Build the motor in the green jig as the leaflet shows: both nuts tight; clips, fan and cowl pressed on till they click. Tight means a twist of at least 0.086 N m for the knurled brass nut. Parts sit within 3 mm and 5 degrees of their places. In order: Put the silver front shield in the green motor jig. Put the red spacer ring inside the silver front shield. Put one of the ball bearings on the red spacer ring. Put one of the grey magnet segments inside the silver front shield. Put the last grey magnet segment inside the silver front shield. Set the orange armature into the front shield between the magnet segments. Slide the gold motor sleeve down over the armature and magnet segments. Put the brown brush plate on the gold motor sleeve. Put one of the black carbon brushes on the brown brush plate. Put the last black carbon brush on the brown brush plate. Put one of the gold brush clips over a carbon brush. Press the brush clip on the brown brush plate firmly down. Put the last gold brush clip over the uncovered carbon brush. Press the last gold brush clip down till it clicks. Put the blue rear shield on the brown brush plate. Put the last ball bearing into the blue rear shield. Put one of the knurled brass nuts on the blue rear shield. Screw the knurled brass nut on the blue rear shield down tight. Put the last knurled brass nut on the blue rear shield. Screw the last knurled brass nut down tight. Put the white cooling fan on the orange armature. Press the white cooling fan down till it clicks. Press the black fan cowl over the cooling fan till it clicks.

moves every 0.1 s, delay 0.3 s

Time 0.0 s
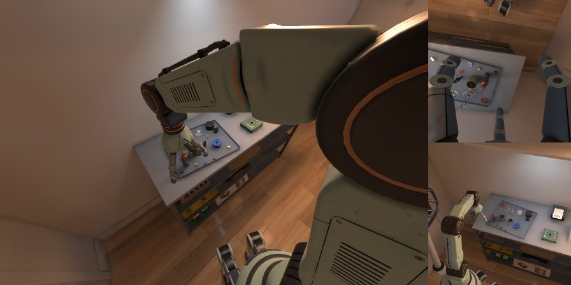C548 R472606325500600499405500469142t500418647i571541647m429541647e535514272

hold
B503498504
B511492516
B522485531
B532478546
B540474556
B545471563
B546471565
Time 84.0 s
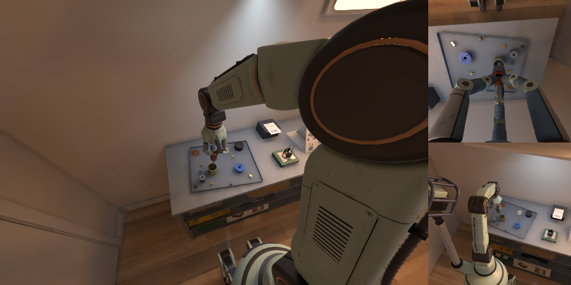C548 R501619347499600501404499527010t500486646i510506646m488507646e536515280

R554499516
R555500517500499499500i483489488
R555500517
R555500516
R554500516
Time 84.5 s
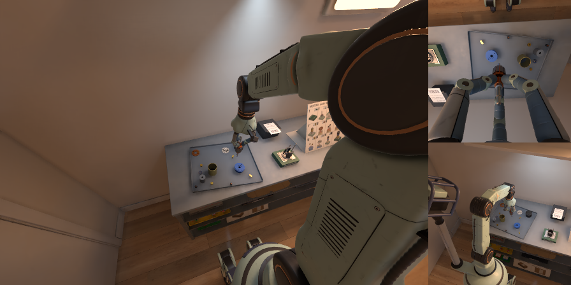C548 R530616356499600500403499526010t500486646i510506646m488507646e543514279

R554500517
R553501516500499499500
R554501516i482490488m517490489
R555500516
R555500516
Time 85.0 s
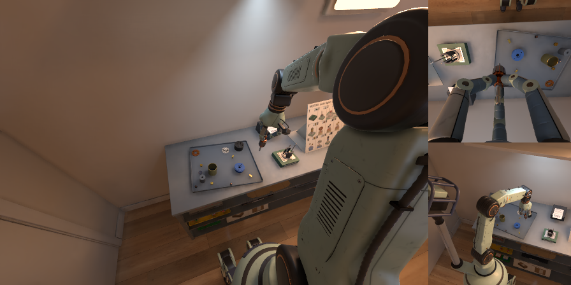C548 R559616365499600500403499525010t500486646i510505646m488507646e549516286

R555500517
R553500516
R553502516500499499500
R549506515
R531517509
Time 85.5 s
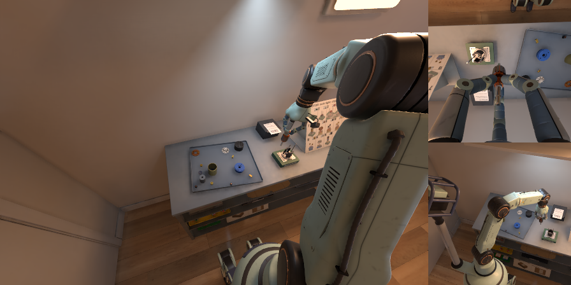C548 R588617375499600500403499524010t500486646i510506646m488506646e559522297

R512527503
R502528500
R499523500
R499513500
R500504500
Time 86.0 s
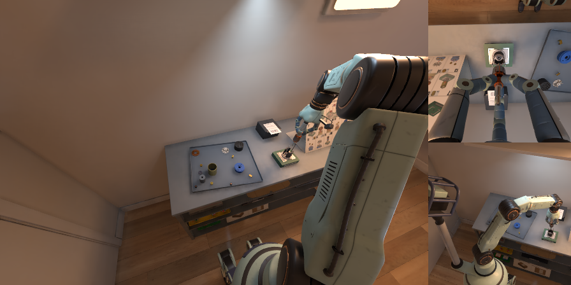C548 R605625380499600500403499523010t500486646i510506646m488506646e570531306

hold
hold
R500500500
R500501500
R500505500
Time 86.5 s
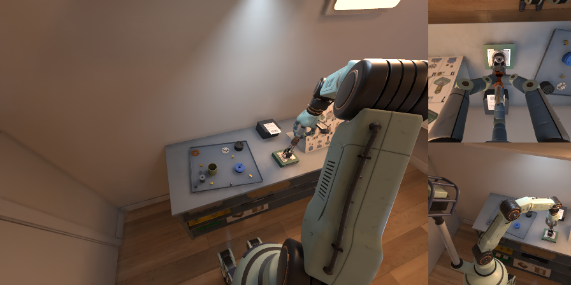C548 R605630380500600500403500523010t500486646i510506646m488506646e570532308

R500510500
R500514500
R500517500
R500519500
R500518500
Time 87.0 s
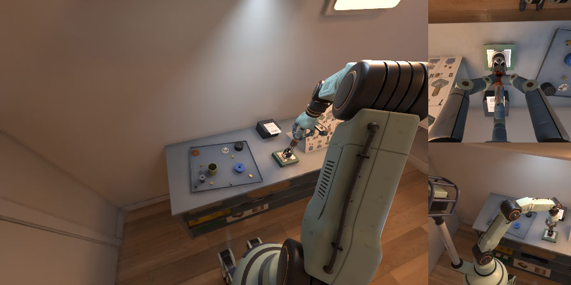C548 R605634380500600500403500523010t500486646i510506646m488506646e571533309

R500512500
R500507500
R500505499
R499505499
hold
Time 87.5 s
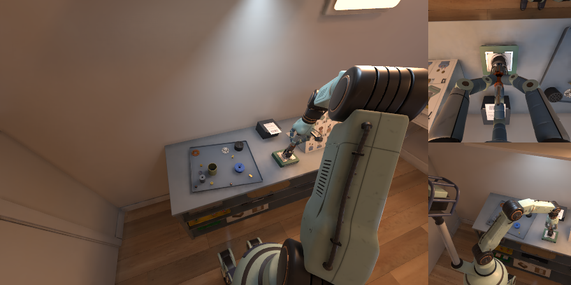C548 R605642380500600500403500523010t500486646i510506646m488506646e572536312

R500500500
hold
hold
R500502500
R500504500
R500505500
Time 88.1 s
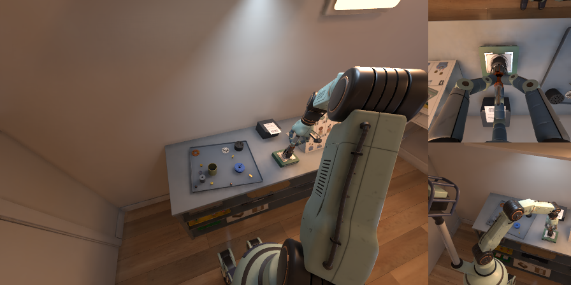C548 R605644380500600500403500523010t500486646i510506646m488506646e572537313

R500506500
R500510500
R500514500
R500513500
R500509500
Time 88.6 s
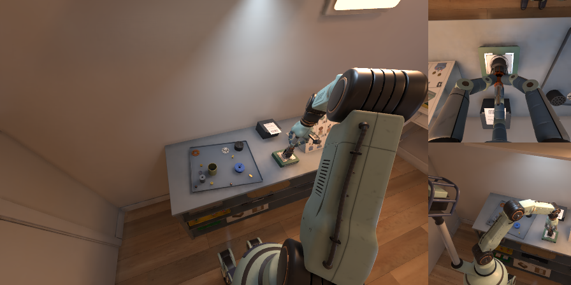C548 R605647380500600500403500523010t500486646i510506646m488506646e573538314

R499504500
hold
R500500500
Rt499514492
R500501500t499510495i486492492m513492493
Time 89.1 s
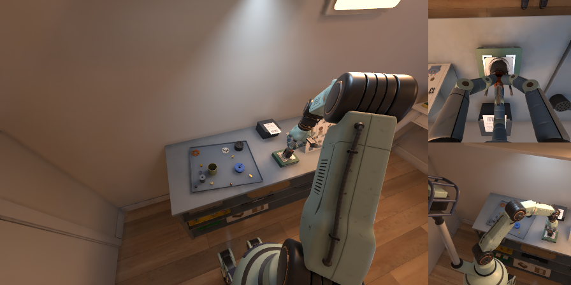C548 R605652380500600500403500523010t500486646i510505646m488506646e573540316

Rt500503499i495497498m505497498
Rt500499500i501500500m499500500
Rt500497500i503502500m497502500
Rt500496500i503502500m497502500
hold
Rt500499500i502501500
hold
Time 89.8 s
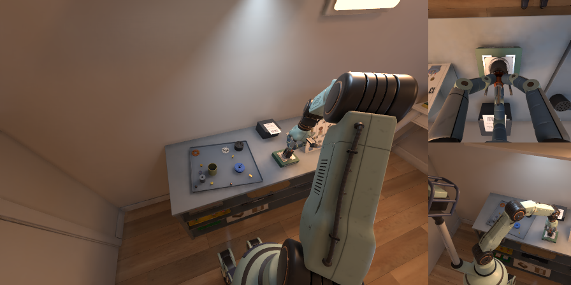C548 R605652380500600500403500523014t500484646i512506646m486507646e573540316

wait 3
R500498499
R501496499
R501491499i502502500
R500484500t500499500m499501500
R499474500i502502500
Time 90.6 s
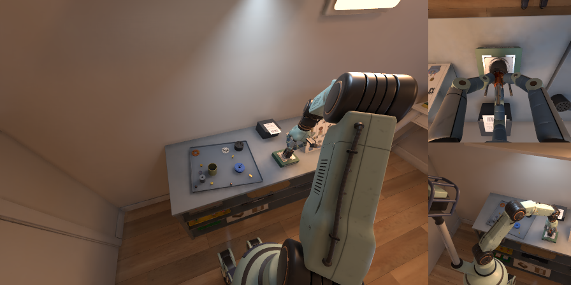C548 R605652380500600500403500523019t500482646i514508646m484509646e573540315

R500468500
R500471500i501501500
R500480499
R500490500
hold
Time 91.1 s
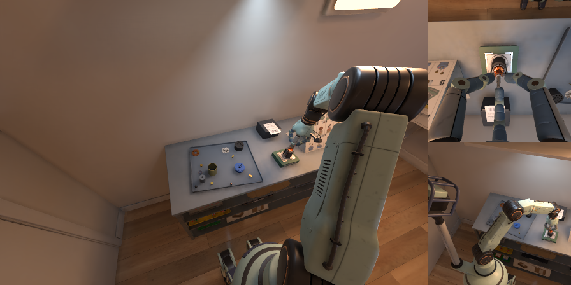C548 R605641380500600500403500523022t500481646i516510646m483509646e572536312

hold
R500500500
R499500500t500493500i506503500m494504500
R491500498t500481500i516509500m484510500
R480500496500501500500t500482500i516509500m484509500
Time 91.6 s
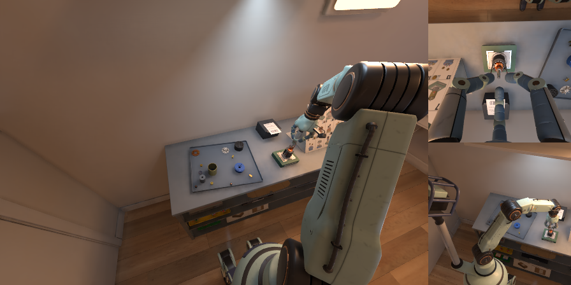C548 R605636380500600500403500523023t500481646i517510646m483509647e571534310

R465500493t500488500
R454500490500501500500i505503500m495503500
R449499489500502500500
R448499489500502500500
R448500489500502500500
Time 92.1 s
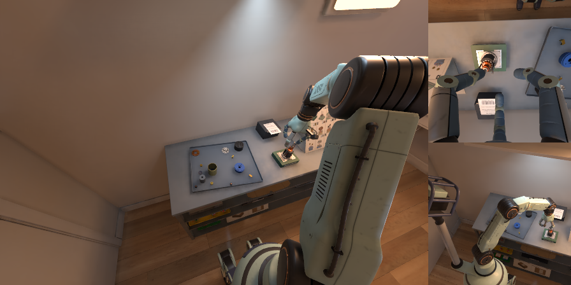C548 R594636377500600500403500524060t500462646i533519646m467519647e567531308

R448500490500502501500
R447500490499502501500
R448500489
R448500489500501501500
R448500489500502501500
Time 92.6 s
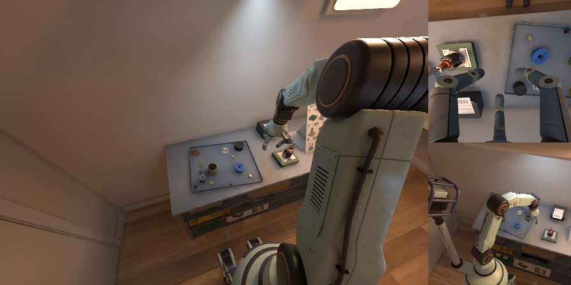C548 R566636371500600501404500528061t500461646i533519646m467519647e554524301

R447500490500502501500
R448501490500502501500
R449501489
R448502489500502501500
R449505490
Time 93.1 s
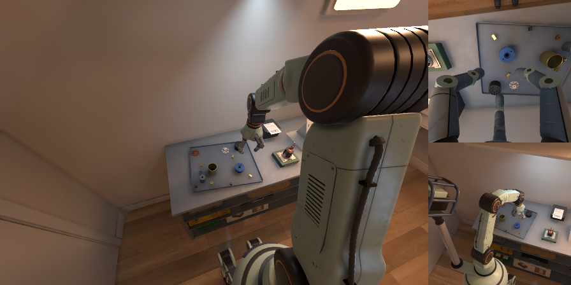C548 R538636365501600500405500531061t500461646i533519646m467519647e544521295

R449510490500502501500
R452518491
R456526491499502501500
R465535493
R477541496500501501500
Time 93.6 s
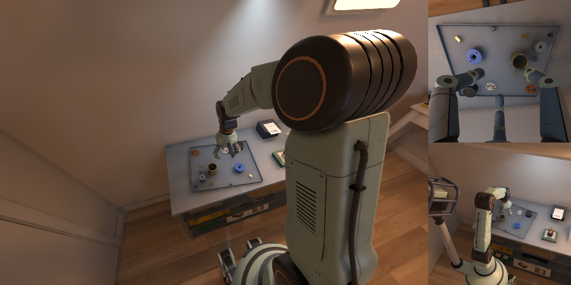C548 R510639358501600501406500534061t500461646i533519646m467519647e535522294

R489536498
R497526499500501501500
R500514499
hold
hold
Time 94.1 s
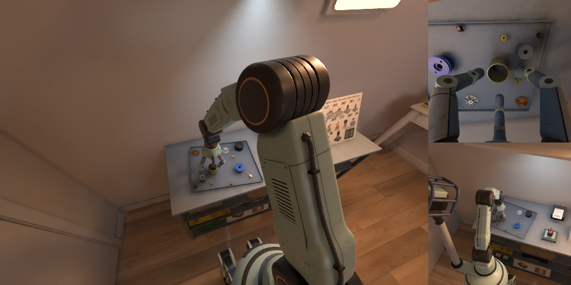C548 R496658355500600500407500536061t500461646i533519646m467519647e525530303

hold
R502505501
R503510501
R503513501
R502513501
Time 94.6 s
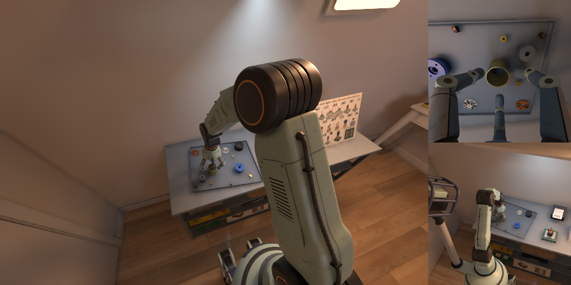C548 R496660355500600500407500537061t500461646i533519646m467519647e524532305

R501511500
R500507500
R500504500
hold
R500500500
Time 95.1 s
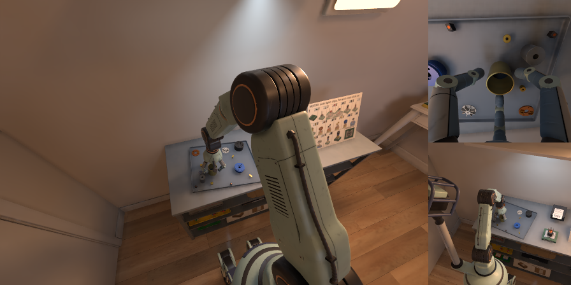C548 R497667355500600500407500537061t500461646i533519646m467519647e523535308

hold
Rt500505500i496498500m504497500
Rt500510500
Rt500505500i496498500m504498500
Rt500505500i496498500m504498500
Rt500499500i496498500m504498500
Ri496498500
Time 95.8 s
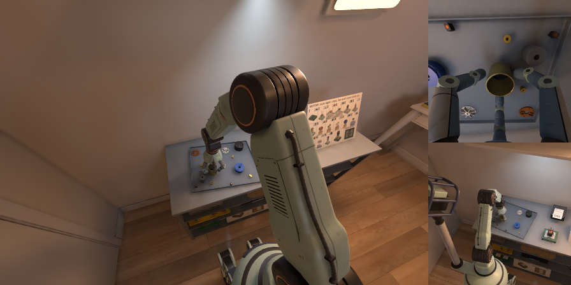C548 R497667356500600500407500537054t500466646i531518646m469517647e523536309

Rt500509497i490494496m510494496
Rt500518494i480488491m520488491
Rt500522492i475485487m525486487
Rt500519493i477486489m523487489
Rt500517493i479487490m521489490
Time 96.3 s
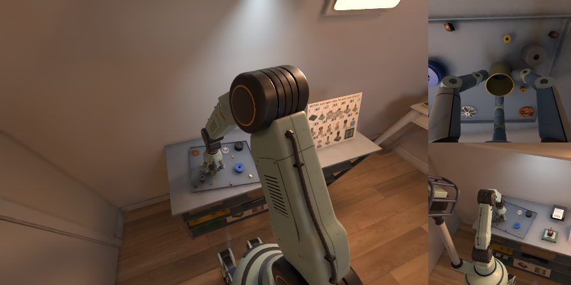C548 R497667356500600500407500537045t500469646i527516646m473515646e523536308

Rt500515494i481488492m519489492
R500499500t500514495i482489493m518490493
R500494500i483490493m517490493
R500489500t500513495m517491493
R500487500i484490493m516491493
R500488500
R500492500t500512496
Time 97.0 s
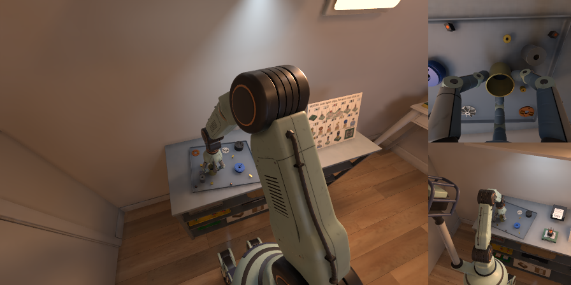C548 R497666356500600500407500537044t500471646i527516646m474515646e523535308

hold
hold
hold
R500490500
R502479500
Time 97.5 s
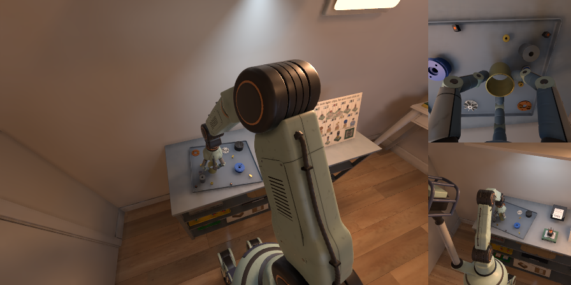C548 R497662356500600500407500537044t500470646i527516646m474515646e524533306

R506467501
R512458502i484491494m515492494
R521455504500500499500
R529458506
R536465508
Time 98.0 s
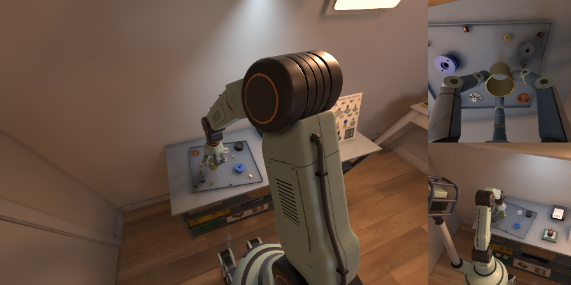C548 R499651356500600500407500537044t500470646i527516646m474515646e527528301

R542471509
R547478510
R549483510
R549488510
R551491511
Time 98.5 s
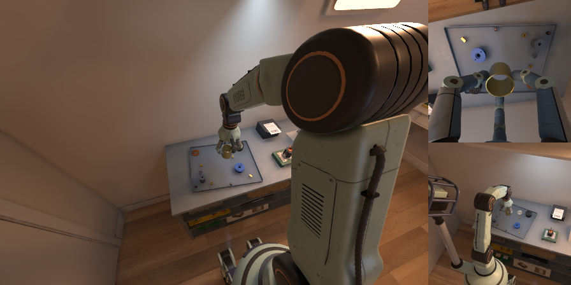C548 R517631360500600500407500537044t500470646i526516646m474515646e537520292

R551495511
R552498511
R551499511
R551499511
R551500510
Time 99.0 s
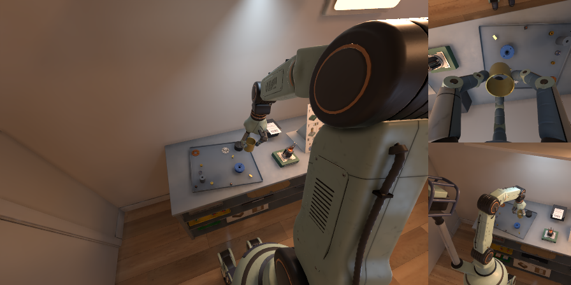C548 R545626366499600500407499537044t500470646i527516646m474515646e546518291

R552500510
R552500511
R552500511
R551500511
R551500511
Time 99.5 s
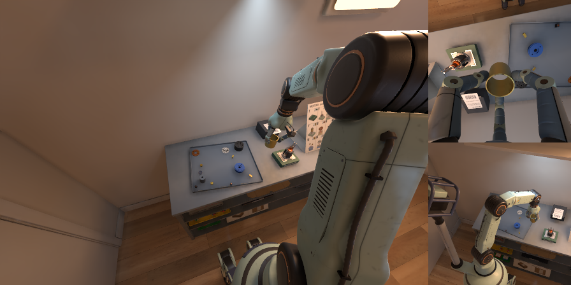C548 R573626372499600500407499537044t500470646i526516646m474515646e554522297

R550502510
R546504509
R529511506
R512516503
R502511501m515493494
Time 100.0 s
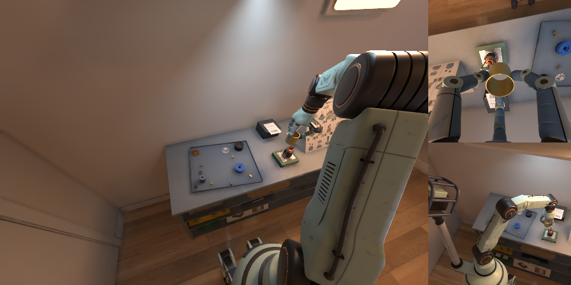C548 R600627379499600500407499537044t500470646i527516646m474515646e566529305

hold
hold
hold
R500501500
R500503500499500500500
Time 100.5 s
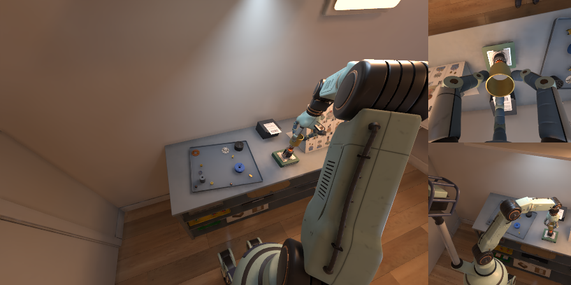C548 R606632380500600500407500537044t500470646i527516646m474515646e571533309

R500507500
R500510501
R500516500
R500520500
R500523500
R500521500
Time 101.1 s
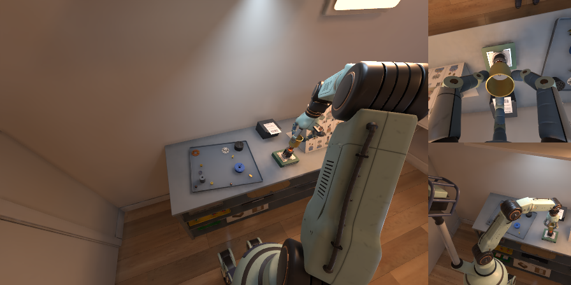C548 R606634380500600499407500537044t500470646i527516646m474515646e571534310

R500516500
R500509500
R500507500
R500506500
R500504500
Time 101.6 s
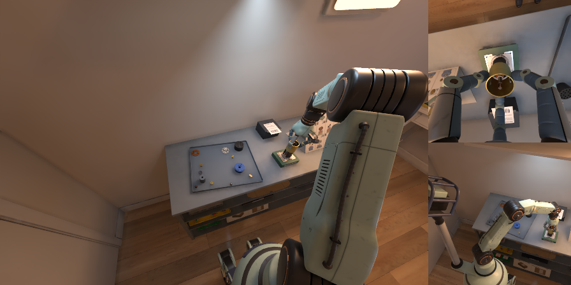C548 R606645380500600499407500537044t500470646i527516646m474515646e573538313

hold
hold
Ri484492494
R500502500
R500515500
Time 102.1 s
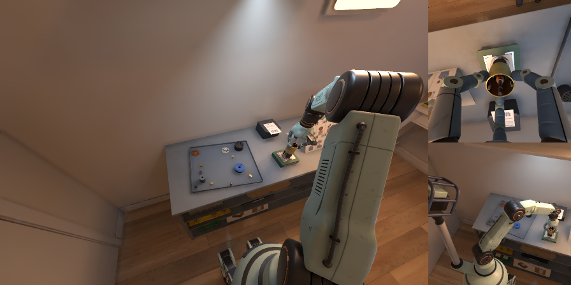C548 R606648380500600499407500537044t500470646i527516646m474515646e573539314

R500526500
R500523500
R500514500
R500506499
hold
R500500500
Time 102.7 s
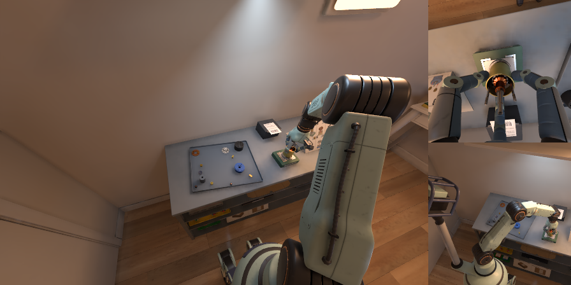C548 R606656380500600499407500537044t500471646i526517646m474515646e574543317

hold
Rt500509497i488493496m512495496
Rt500503499i496498499m504498499
Rt500499500i501501500m499500500
Rt500497500i503502500m497501500
Rt500495500i504502500m496502500
hold
Rt500497500
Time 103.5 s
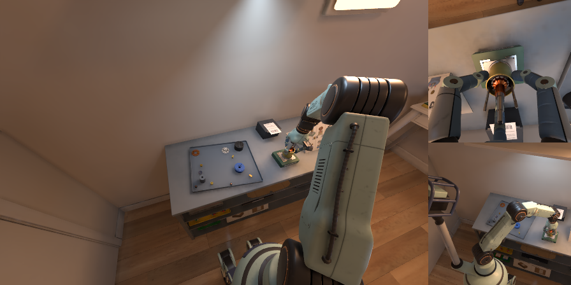C548 R606658380500600499407500537047t500470646i527517646m473516646e574543318

Rt500498500i501500500
Rm499501500
Ri501499500
hold
R500499500
R500497500t500499500
R500492500
R500486500
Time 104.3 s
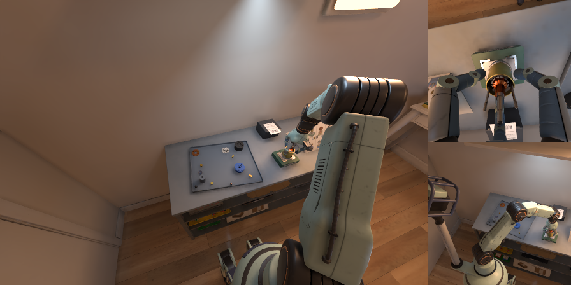C548 R606658380500600499407500537057t500464646i532518646m468519646e574543318

R500478500
R500470500
R500467499
R500468499
R500475500
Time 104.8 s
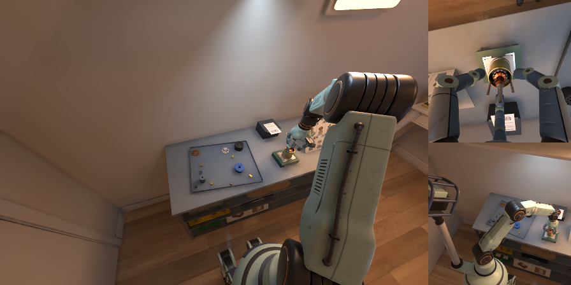C548 R606650380500600500407500537058t500463646i532518646m468519646e574540316

R500483501
R500491500
R500497500
hold
hold
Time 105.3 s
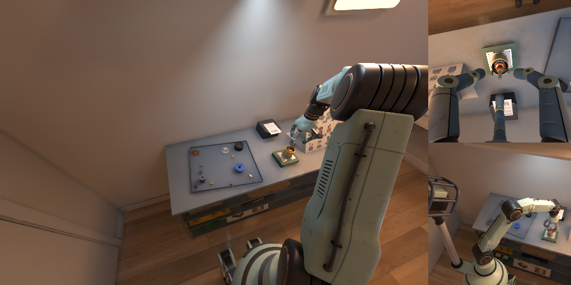C548 R606636380500600500407500537058t500463646i532518646m468519646e571535311

R489500501t500488500i511507500m489506500
R477500503501501499500t500476500i522513500m478512500
R462500506501502498500t500467500i530517500m470517500
R452500508502502498500t500469501i527515501m473515501
R445500509502502498500t500479500i518510500m482511500
R444500509502503498500i510506499m490506499
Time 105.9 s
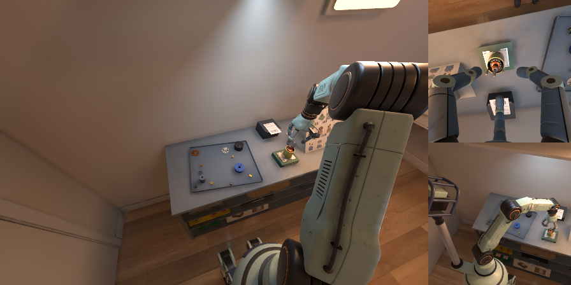C548 R601636381501600500407501537079t500451647i541524647m459524647e569533310

R444500509502503499500t500496499
R446500508501502499500
R446500508501502498500
R444500509502503498500
R444500509502503499500
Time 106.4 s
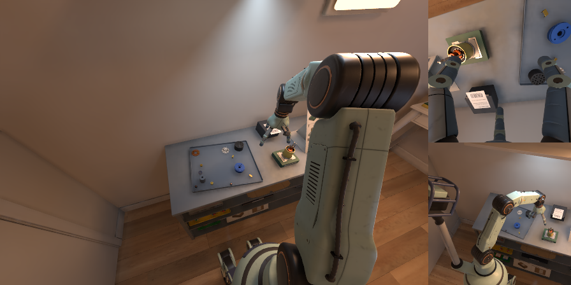C548 R573636385505600503409503542142t500419647i570540647m430540647e556530309

R445500509501502499500
R445500509501502498500
R445501509502502498500
R446503509502503499500
R446505508502503499500
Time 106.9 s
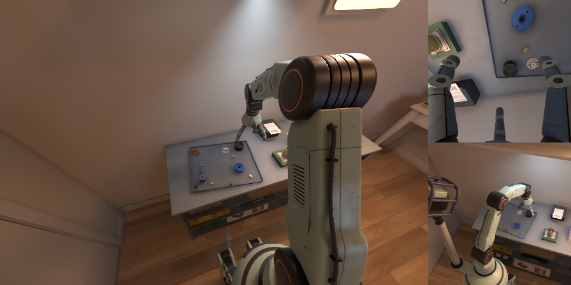C548 R543636389509599505412506546142t500418646i570541647m430541647e543532310

R446511508501502498500
R448516508501502498500
R451524508502502498500
R457532507502502499500m499500500
R467542505502503499500
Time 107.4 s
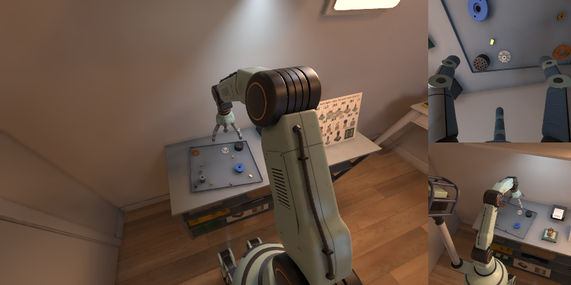C548 R513639393514599507414508551142t500418646i570541647m430541647e529539315

R479546504502503498500
R489540502
R497528501
R500514500
hold
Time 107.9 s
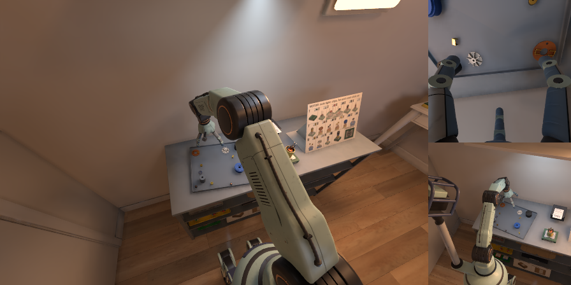C548 R493657396518598509417511555142t500418646i570541647m429541647e516556322

hold
R500500500
R500501500
R499508500
R498514501
R498515501
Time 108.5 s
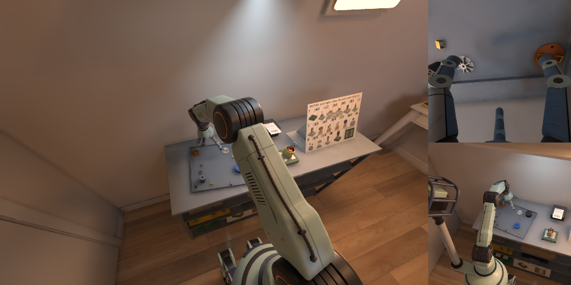C548 R492665396518598509417510556142t500418646i570541647m429541647e515560324

R499511500
R500507499
R501507499
R504506499i501501500
R509506498
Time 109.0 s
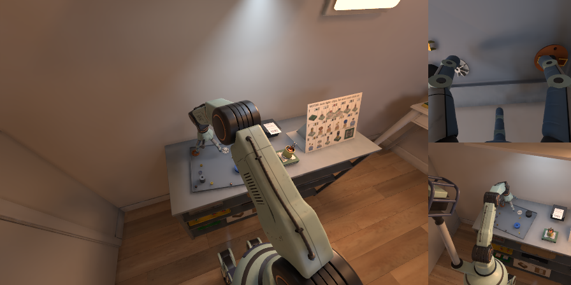C548 R491670397517598509417510555142t500418646i571540647m429541647e514563325

R512505496
R513503496i499496501
R508497498i497493503
R504490499i495492504
R501485499
